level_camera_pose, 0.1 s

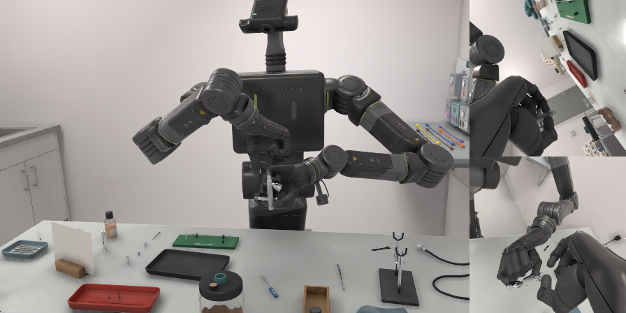R 70 263 935, 8 100 4, 86 -9 50, 5, tips 17 33 107, 18 62 108, 6 43 74, -10 40 65, -21 39 59. L 64 350 929, -37 24 -90, 92 0 -38, 0, tips 18 -36 106, 19 -55 108, 7 -45 62, -10 -43 56, -22 -42 51. Base. Camera 502, -1 24 97, 100 4 0
R518566484508600504586491550005t500500500i500500500m500500500r500500500l500500500 L516588482463524410592500462000t500500500i500500500m500500500r500500500l500500500 B500500500

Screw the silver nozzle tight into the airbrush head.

R518566484507600506558491581005r500500499 Lt503480487i504520486m500501501l501500501
